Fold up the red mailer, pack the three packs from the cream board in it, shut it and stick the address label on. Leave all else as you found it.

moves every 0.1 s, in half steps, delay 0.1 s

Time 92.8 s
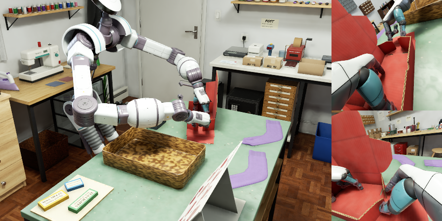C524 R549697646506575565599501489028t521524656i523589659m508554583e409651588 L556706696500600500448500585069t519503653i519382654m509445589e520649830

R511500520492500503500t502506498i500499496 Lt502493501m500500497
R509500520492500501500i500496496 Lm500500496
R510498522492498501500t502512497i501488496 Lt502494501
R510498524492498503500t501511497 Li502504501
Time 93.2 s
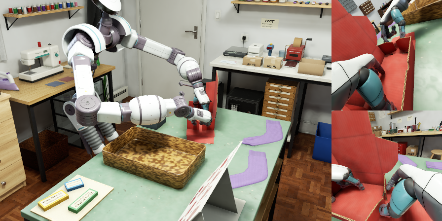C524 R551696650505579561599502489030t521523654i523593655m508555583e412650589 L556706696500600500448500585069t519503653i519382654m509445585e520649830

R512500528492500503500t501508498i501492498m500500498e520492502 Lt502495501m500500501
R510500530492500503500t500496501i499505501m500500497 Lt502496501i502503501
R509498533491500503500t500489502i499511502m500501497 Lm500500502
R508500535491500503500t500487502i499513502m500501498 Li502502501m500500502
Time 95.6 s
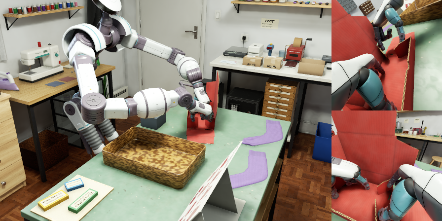C524 R552693654502587549600500497049t521511653i522605655m508554591e418648589 L556706696500600500448500585069t520503653i520382654m509445584e520649830

R499494422481452488500 Li502502501m500500504
R503496435480448486500e514486497 Li502502501
R503504448479448482500 Lt502494501i502504501
R505510458476450481500 Lt502492501i502507501m500500498
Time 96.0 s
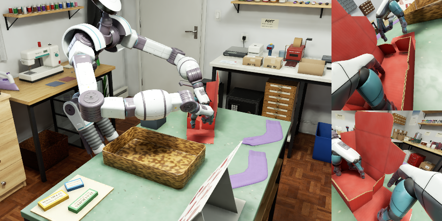C524 R550692639497593536594491532052t521508653i522607655m508554593e417644587 L556706696500600500448500585069t519503653i520382655m509445588e520649830

R505512465476450479500 Lt502489501i502510501m500500496
R507510464476450479500 Lt502490501i502509501
R505514465478452478500 Lt502492501i502507501m500500496
R505514466478452478500 Lt502493501i502505501m500500497
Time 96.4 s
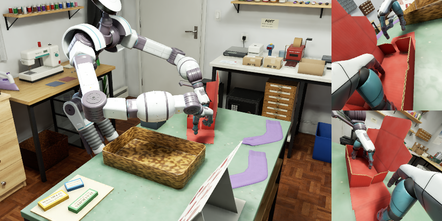C524 R551693630503598519575485565052t521508653i522607655m508554593e420645589 L556706696500600500448500585070t519504653i520382654m509445584e520649830

R503516467476452479500e518496504 Lt502495501i502504501m500500499
R503514467476452479500 Li502503501m500500502
R504510475485466486500 Lt502496501m500500503
Li502502501m500500504
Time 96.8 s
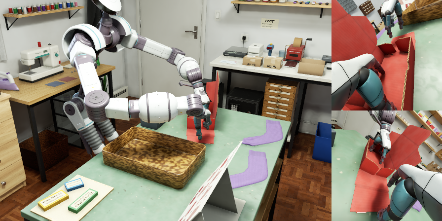C524 R551695623516599507546487588052t521508653i522607655m508554593e423645590 L556706696500600500448500585070t519504653i520382654m509445583e520649830

R505506496498498501500 Lt502497501m500500504
Lm500500504
R504506499t500501500i500502500
R506514498t501504499i500498499 Lt502498501m500500502
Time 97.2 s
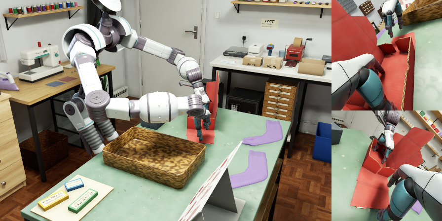C524 R551695623516598506543488589052t521508653i522607655m508554593e424645590 L556706696500600500448500585069t519503653i520382654m509446588e520649830

R508524493t501507495i500494496 Li502501501m500500502
R508530491t502510487i501491490
R508530491t500504493 Lt502495501i502503501
R508530491t500502493i501496492 Lt502492501i502507501m500500498
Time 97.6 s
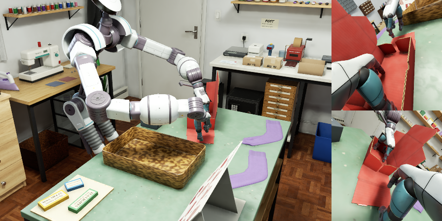C524 R552699622516599506543487589037t523519645i522599648m508554593e425646591 L556706696500600500448500585069t519503653i520382655m509446590e520649830

R509530490t501503493i501497494 Lt502487501i502512501m500500496
R509540495t501504493i501496492 Lt502485501i502514501
R507550502i500499496 Lt502487502i502512502m500500496
R506542517t500500499i500500499 Lt502490502i502509502m500500496
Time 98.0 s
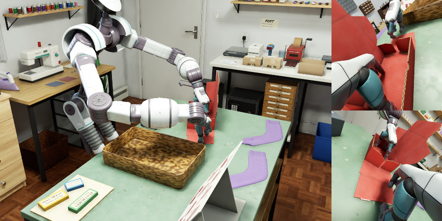C524 R552706621516599506543487589032t524522637i524594638m508554593e426649592 L556706696500600500448500585069t519504653i519382654m509446586e520649830

R508520529e503504503 Lt502492501i502506501m500500496
R507510527t501499500 Lt502493501m500500497
Rt501499501 Lt502492501m500499498
Rt502501500 Lt502494501i502505501
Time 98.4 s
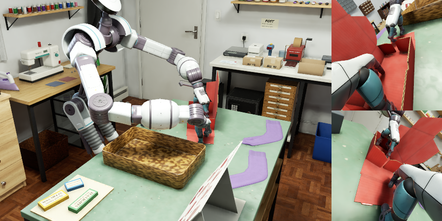C524 R553708624516599505544488589033t522520636i524595638m508554593e426650593 L556706696500600500448500585070t519504653i519382654m509445582e520649830

R504510507 Lt502495501i502504501m500500501
Rt503502500 Lt502496501i502503501m500501503
R505504509 Li502502501m500501504
R506494511 Lt502497501m500500505
R507480514t504503499 Lm500500504
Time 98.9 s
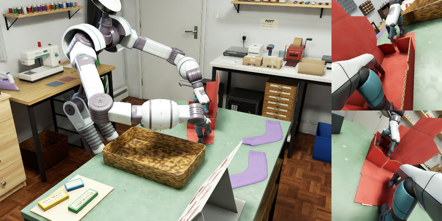C524 R553708625516599505543488589034t522520638i524595638m508554593e426650593 L556706696500600500448500585070t519504653i519382654m509446585e520649830

R507468521 Li502501501m500500503
R507464527t504505498 Lm500500502
R507466533t505506497 Li502501501m500500502
R509470539503500501500 Lt503493501i503504501m500500501
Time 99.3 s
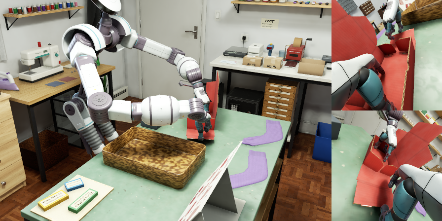C524 R553701626516599505543488589035t522519638i524595638m508554593e426648592 L556706696501600500448500585070t519504653i519383655m509446589e520649830

R510476541t506507496 Lt503489501i503508501m500500496
R506500506t506507496 Lt503487501i503510501m500500496
R500528462e492502496 Lt503489502i503509502m500500496
R498562446e490512501 Lt502492502i502507502m500500496
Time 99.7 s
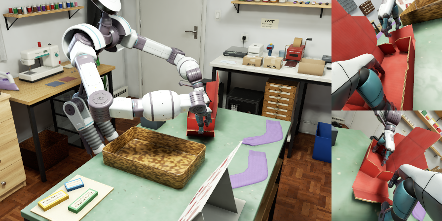C524 R553696629516599505543489590029t525525635i524595638m508554593e427646592 L556706696500600500448500585069t519503653i520381654m509446586e520649830

R500580456t502500500e494522508 Lt502494501i502506501
R501564478 Lm500499498
R504530492t498497502 Lt502491501i502508501
Rt497497502 Lt502492501i502506501m500499499
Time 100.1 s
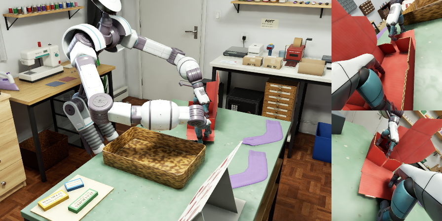C524 R553708622516598507543487589029t527525634i524594638m508554593e426650593 L556706696500600500448500585070t520504653i520382654m509445582e520649830

Rt497497502 Lt502494501i502505501
Lt502495501i502504501m500501501
Lt502496501i502503501m500501503
Lm500501504
R503506497 Lt502497501m500500504
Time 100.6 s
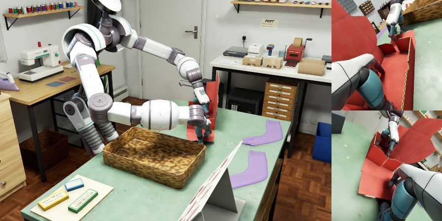C524 R553708622516599506543487589032t524522637i524594638m508554593e426650593 L556706696500600500448500585070t520504653i520382654m509445583e520649830

Li502502501m500500504
Lm500500503
Lm500500503
hold
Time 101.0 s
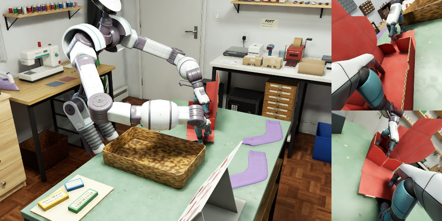C524 R552708621516598506543487589032t524522637i524595638m508554593e426650593 L556706696500600500448500585069t520504653i520382654m509446588e520649830

Li502501500
Re502484493 Lm500500501
Re504470486 Lt502498501
Re504468486
hold
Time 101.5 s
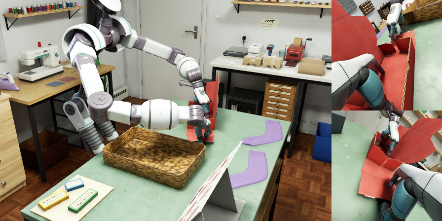C524 R552708621516599506543488589032t524522637i524595638m508554593e426646592 L556706696500600500448500585070t520504653i520382654m509446590e520649830

Rt499500500 Lm500500501
hold
R504506499
hold
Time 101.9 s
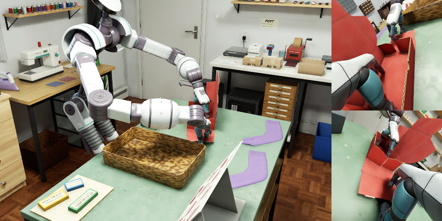C524 R552708621516599506543487589032t523522637i524595638m508554593e426644591 L556706696500600500448500585069t520504653i520382654m509446591e520649830

hold
R504504505504500499500
R502504512508500497500
R501504516511502496500
R503502514511502496500
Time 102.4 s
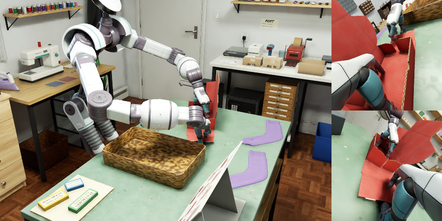C524 R552708623517598509543484589032t523522637i524595638m508554593e425645591 L556706696500600500448500585069t520504653i520382654m509446591e520649830

R506488517514502497500t501500500
R508472523516502503500
R510450524519502506500e508490497
R512436523521502506500e509484497
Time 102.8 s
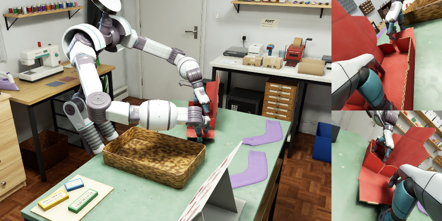C524 R552703628518597519545475586032t524521637i524594638m508554593e424647591 L556706696500600500448500585069t519504653i520382654m509446591e520649830

R510432528520504502500
R510434537518504498500
R507440546516506497500
R508444554513508495500t500501499
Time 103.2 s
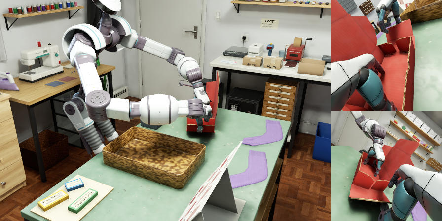C524 R553688635518593531547464581032t524521637i524594638m508554593e424645590 L556706696500600500448500585069t520504653i520382654m509446591e520649830

R504452560511514501500e482490489
R503458564512518504500e483486487
R505466570513524506500
R507476576515530507500
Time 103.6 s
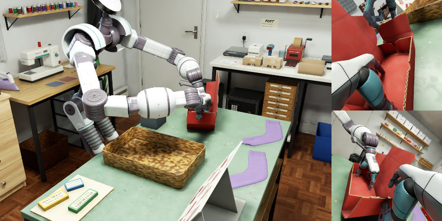C524 R554677648521591536556458572032t523522636i524594638m508554593e421643588 L556706696500600500448500585069t520504653i520382654m509446591e520649830

R509484575518536509500t501500500
R507494570520536510500
R505500547515524506500e491490492
Re494494496
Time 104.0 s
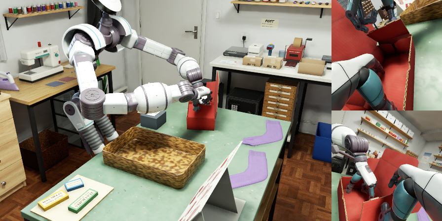C524 R554673664524588541574456551032t524522636i524594638m508554593e419641586 L556706696500600500448500585069t520504653i520382654m509446591e520649830

Rt501500501
hold
hold
hold
Rt500499500
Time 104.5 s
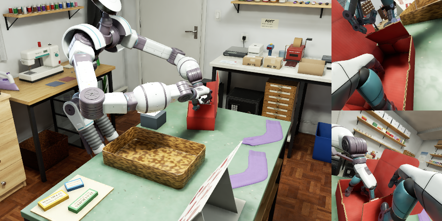C524 R554673665525587542574455549032t525522637i524594638m508554593e418640586 L556706696500600500448500585069t520504653i520382654m509446591e520649830

R506506500
Rt499499500
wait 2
R506508504510512503500t496496507i499503506
R507510508517526507500t497491512i498505510
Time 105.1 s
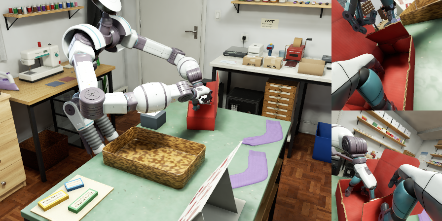C524 R554673665525587542574455550032t524521637i524594638m508554593e418640586 L556706696500600500448500585069t520504653i520382654m509446591e520649830

R505512509520534510500t498491514i498508514
R504510507520536510500t500492510
R502512506520536510500t501494505i500509505e478510497
R500512500522536509500t501497501e471542508
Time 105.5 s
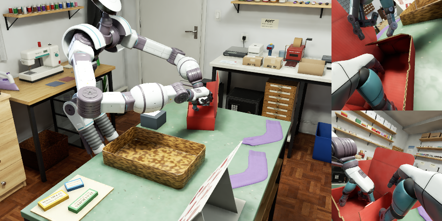C524 R555674666529583547585455527046t519512652i521604653m508554593e415638584 L556706696500600500448500585069t520504653i520382654m509446591e520649830

R500516494523540511500t503498499e466566518
R499516490524542513500t504497499
R497520486526546514500t505495499
R496524482527548516500t503495500
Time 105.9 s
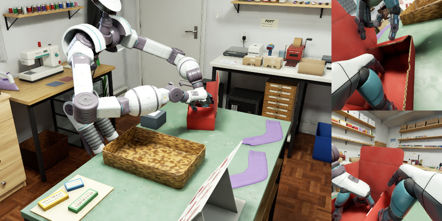C524 R554676666535578551592461496051t521511652i521610655m508554593e409648587 L556706696500600500448500585069t520504653i520382654m509446591e520649830

R497528478528550520500t501495500
R496530476527550524500t500495500
R495536479529546528500t499496500
R493540479532542531500t498496500
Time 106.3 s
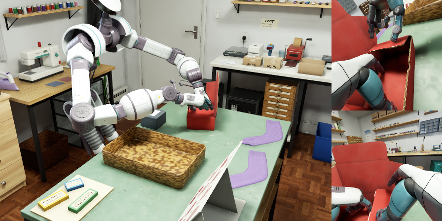C524 R552679661542574553589480458053t525508652i521610655m508554593e403663594 L556706696500600500448500585069t520504653i520382654m509446591e520649830

R493542479533534535500t497496500e505520515
R494544483534528537500t496497500e513506506
R497544484532516538500t496498500e517496500
R497546491529504536500t495499500
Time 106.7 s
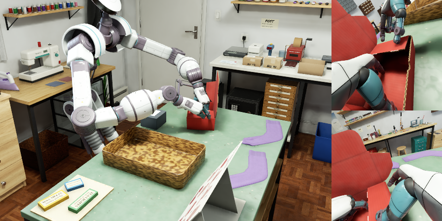C524 R550686658539570560576513436056t525505653i521610655m508554593e404668598 L556706696500600500448500585069t520503653i520382654m509446591e520649830

R502530493519500523500t495500500
R503516497t495501500
Rt495502500
R504504499498498501500t495502500
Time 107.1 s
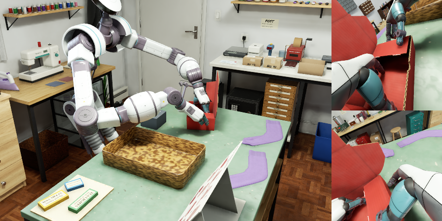C524 R549692657529566570570535438058t523504653i521610655m508554593e406668598 L556706696500600500448500585069t520504653i520382654m509446591e520649830

Rt495502500
Rt495502500
hold
L498532505
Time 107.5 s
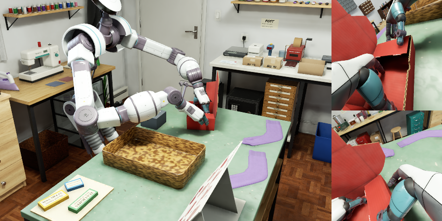C524 R548692657528566570570535438056t521506653i521610655m508554593e407668598 L556706696500600500448500585069t520503653i520382654m509446591e520649830

L498492505t502501500i502498501m500500501
Rt497501500 L498446505497498499500t502507500i502494500
L496394506494494496500t501510499i501492499m500500502e509458520
Rt499502500 L490376508494498496500i500494499m500500501e513446519
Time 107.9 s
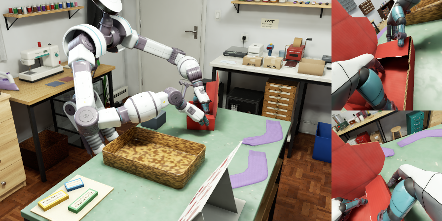C524 R549693657528566570570536438057t519505653i521610655m508554593e407668597 L556702696500600500448500585073t521506654i522378654m509446592e521648831

L485396499495512498500e514452510
Rt500502501 L487436481498526501500
L495482453498532501500
Rt500501500 L498520439498528501500
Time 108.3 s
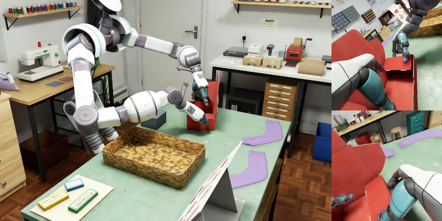C524 R549692657528566570571535438056t520506653i521610655m508554593e407667598 L553680696503600497454504588083t521512652i522372653m509446593e524638833

L498544458498520501500
L503548484498510501500
L505552502
R502504499501494502500t500503500e505504502 L507554502
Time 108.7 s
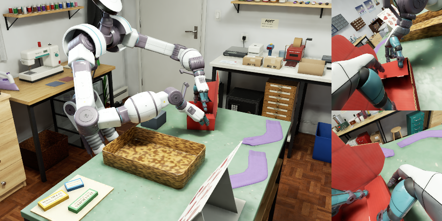C524 R549692657528566570571535438057t521505653i521610655m508554593e407667597 L554685687502600496468505594083t521512652i522372653m509446593e525641826

R511504488506472513500t500503500e531504510 L510552492e496516493
R516502480513452521500t500501500e556494510 L511552482
R517498482513452519500t500499500e562484508 L512548473
R511506490509462514500e553484507 L508550468500500500500
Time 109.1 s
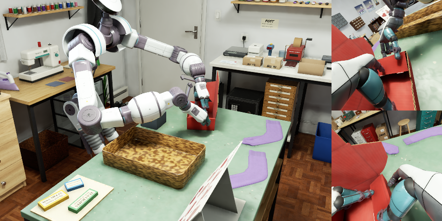C524 R550692656510564576577543453054t521507653i521610655m508554593e413667599 L555695686502600495468506594083t521512652i522372653m509446593e524644825

R506508494506470511500 L505540466497500499500
R505506496504474507500i500499500 L502532468492500496500
R503506503501480504500 L497528473490500497500
R503506509501484502500 L495526479490500497500i501495498
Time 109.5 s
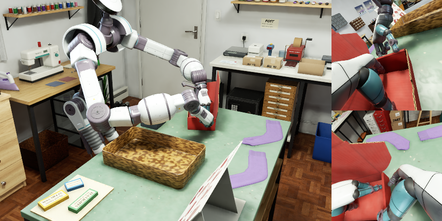C524 R550692653487561578582551474056t521506653i520612655m508554593e422664601 L557703679503600492468508594080t521512652i520377655m509446593e523649819

R505506513501486502500i502497500 L494522477i502490497
R505508515503484501500 L493520473498502501500i503485496
R506508519504482501500i504495501 L493522468498502501500t501498501i505481495
R505508521504484501500i504494501 L491524469i505475493
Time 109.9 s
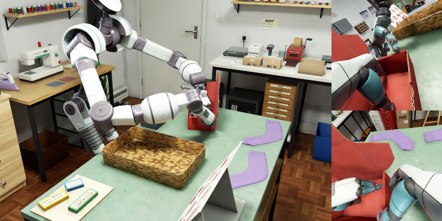C524 R550692653480562576584551480057t521506653i519613654m508554593e426663602 L557704676506599486467515593077t521514652i519388657m509446593e522652819

R506508523i504493501 Lt502495502i506471492
R504508524506490500500i505493502 Lt505492503i507471491
Ri505492502 L495516487498504501500t505488505i506474491
L495516487t505486505i507472490
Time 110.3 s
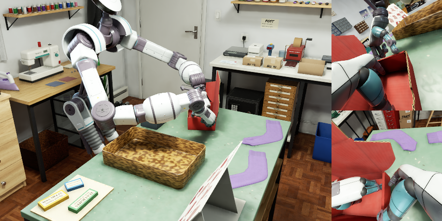C524 R551692653477563574584551483057t521506653i519612654m508554593e428663602 L557705674505599488466513593086t519520649i520382656m509446593e522653816

R503506520i506492502 Lt505485505i507471489
R503504520i506491502 L496516482t506485505i507470488
R503506520i507491502 L495516479t506484505i507470488
R503520522i507490502 Lt506484505i507469487
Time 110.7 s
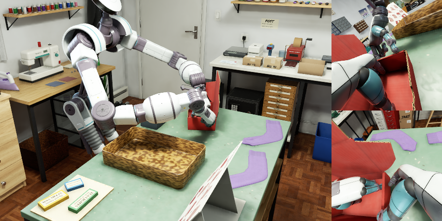C524 R551692653477563574584551483057t521506653i519613654m508554593e428663602 L557705675505599489466512593085t520517650i521379655m509446593e522653816

R501536523i507489502 Lt506483505i508469487
R498550524i508490501 Lt506482505i508468486
R498552526 Lt506482505i508467485
R497548528 Lt506482505
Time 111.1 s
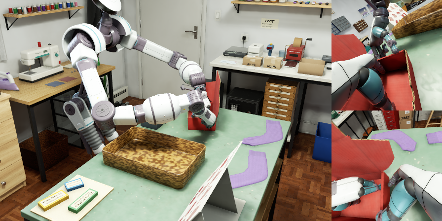C524 R551694652478563574585550483058t524503653i521609655m508554593e428663603 L557705675505599490466511593084t520516651i521377655m509446593e522652816

Rt493507501i505495501 Lt507481505i509466484
Rt491509500i505497501
Rt489511500 Lt507481505i509466483
R494528532504494499500t487510501i505499502 L495516480i509465482
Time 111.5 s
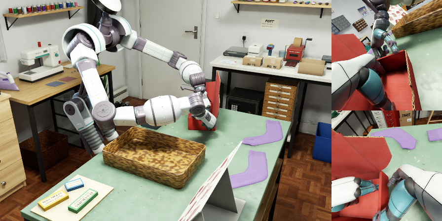C524 R552696651476561575584552484061t529499653i522607655m508554593e429664603 L557705675505599491466510593083t520514652i521376655m509446593e523652815

R495514527504502499500t486510501i505500502 L496518495491506499500t507482505i510463481
R495498523504510499500t485510500i505501501 L498522505494506500500
R495486516503514497500t486510500i505501501 L498528505494504500500t507486503
R500478500501508489500t489508500 L496534499493504498500t505491502i508470483
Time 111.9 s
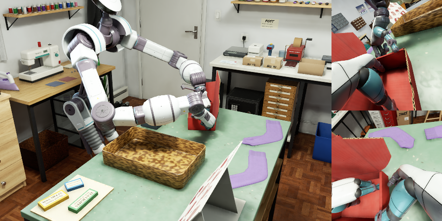C524 R551695652479560577582554480059t522503653i522611655m508554593e427664602 L557705677503600494466507594079t523507654i523369652m509446593e523651816

R507478464499484477500i505497501 L496540495493504498500t503495501i506474484
R518480428497462467500t499500500i503500500 L497546492491504499500t502499500i504477486
R526482411498452465500t507498500i497501499 Lt501503500i504480488
R533486417499450466500t509493500i495501499 Lt500506498i503483489
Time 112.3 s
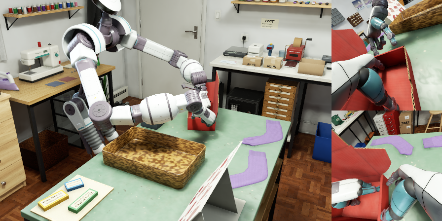C524 R551689646481564575589543486052t512511653i527611656m508554593e425663601 L556705678501600498467502594077t525501655i526361649m509446593e524650814

R544486432498448469500 Lt499508498i502484490
R558486446498448471500 Lt499510498i501485491
R567484462499446473500t501498500 L499546496t498511497i500486491
R568480481500448475500 Lt499513497i500486492
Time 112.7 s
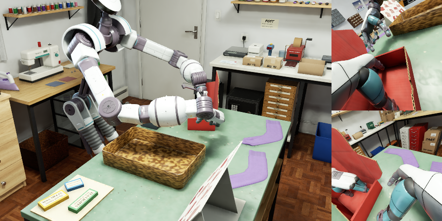C524 R559686631471570565596521521059t521504653i522612655m508554593e440658605 L556705678501600497467503594078t524504654i525363650m509446593e524650815

R552468510500450477500i499500500 Lt498514496i500486492
R526462531501458478500 Lt498514496i500486493
R494466532500474483500 Lt498514495i501487493
R467478522498494488500e449526469 Lt498513495
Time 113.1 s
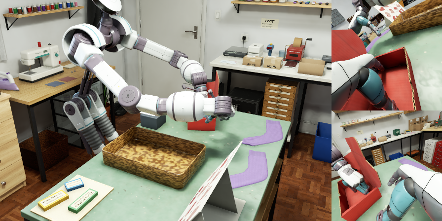C524 R568679632463575555585503553060t521503653i521613655m508554593e461647615 L556706677501600497467503594082t523509653i522366651m509446593e524650814

R446490514499514492500 Lt497514494i501489494
R436498516502528493500 Li502489494
R435504527502534493500 Lt497514495i502489495
R442502539502538493500i501499500 Lt498514495i503489495
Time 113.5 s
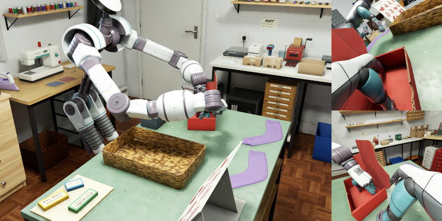C524 R558676636472578556588497548060t521503653i521614655m508554593e444656607 L556706676501600496467504594084t522511652i520368651m509446593e524650814

R450502551502538493500 Li503489495
R457502559500538494500i502497500 Lt498514494i503490495
R468500566499536492500 Lt498512495
R480498572499536492500i503498500
